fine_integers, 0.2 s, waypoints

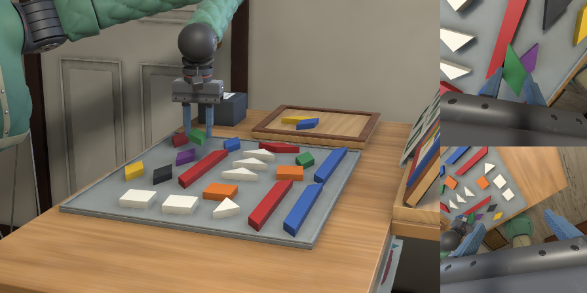R 774 -78 448, 0 0 -100, 0 -100 0, 110. L 662 241 80, 0 0 -100, -89 -45 0, 39. Camera 1659 -901 508, -60 74 -29, 77 63 0
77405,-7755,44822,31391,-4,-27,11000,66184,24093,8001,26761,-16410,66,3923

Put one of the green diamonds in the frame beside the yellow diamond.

77407,-7783,44843,31403,-2,-16,11000,66267,34183,8030,27344,-15467,34,3122
